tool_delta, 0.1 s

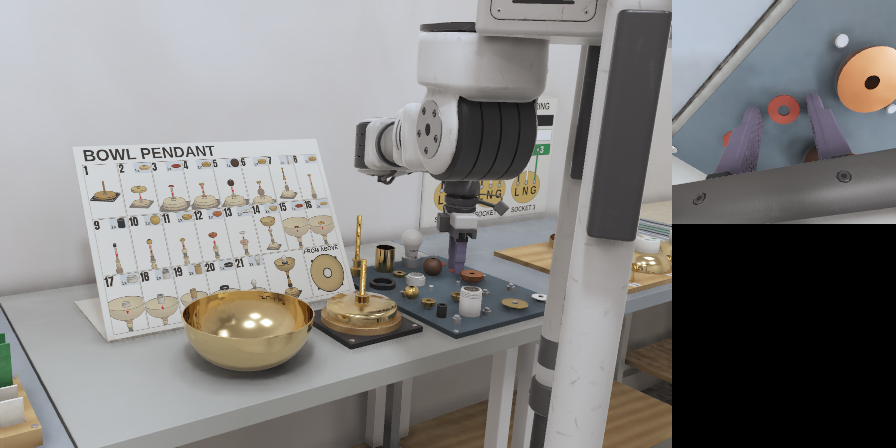R 273 413 1373, 0 100 -1, 7 -1 -100, 40. Base. Camera 425, 1 23 97, 100 -4 0

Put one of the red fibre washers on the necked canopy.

R500500501500500500481
